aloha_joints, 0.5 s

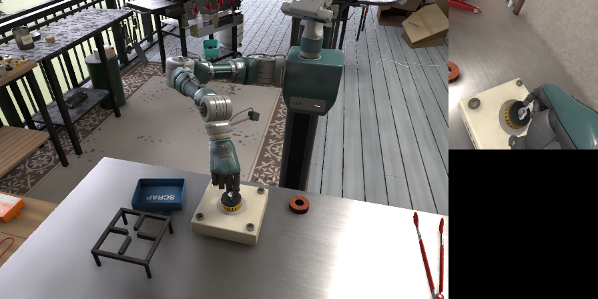R joints 105 50 -97 95 89 -58 19, 613 -120 98, 0 -1 -100, 87 49 0, 41, tips 15 9 124, 15 86 125, 6 44 74, -10 40 66, -22 39 60. Torso joints 602. Base. Camera 1265 81 736, -76 -25 -60, -29 96 -3
[1.835, 0.875, -1.690, 1.658, 1.557, -1.011, 0.323, 0.43, 0.015, 0.009, 0.124, 0.015, 0.086, 0.125, 0.006, 0.044, 0.074, -0.010, 0.040, 0.066, -0.022, 0.039, 0.060, 0.602, 0.000, 0.000, 0.000]

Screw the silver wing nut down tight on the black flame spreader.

[1.815, 0.865, -1.665, 1.616, 1.620, -1.012, 0.204, 0.34, 0.015, 0.014, 0.124, 0.015, 0.080, 0.125, 0.006, 0.044, 0.074, -0.010, 0.040, 0.066, -0.022, 0.039, 0.059, 0.602, 0.000, 0.000, 0.000]
